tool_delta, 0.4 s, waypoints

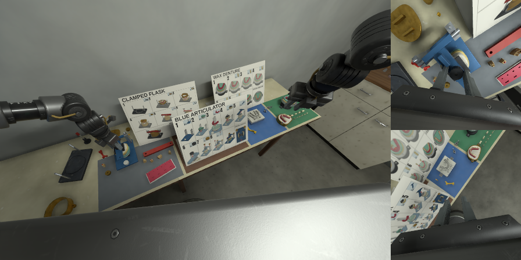R 395 385 381, 11 94 33, 95 0 -32, 26. L -415 615 317, 0 100 0, 91 0 -42, 36. Base. Camera 727, 0 83 56, 100 0 0

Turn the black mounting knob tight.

R499500500 L500500500500500438501 B500500500
